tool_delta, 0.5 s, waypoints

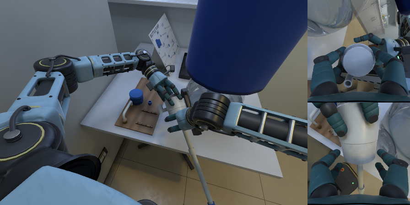R 102 438 298, -11 87 47, 96 -3 29, 83, tips 19 -50 132, 19 50 131, -19 50 131, -19 -50 131. L 80 403 366, 60 39 -70, -5 -85 -52, 51, tips 19 33 130, 19 -35 131, -19 -38 131, -19 37 131. Base. Head 35 48. Camera 1311, 0 74 67, 100 0 0

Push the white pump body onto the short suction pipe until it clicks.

R541500500500500500501t500499500i500501501m500500500r500499500 L499500500500500500485t499468489i500550476m500553476r500448476 B500500500
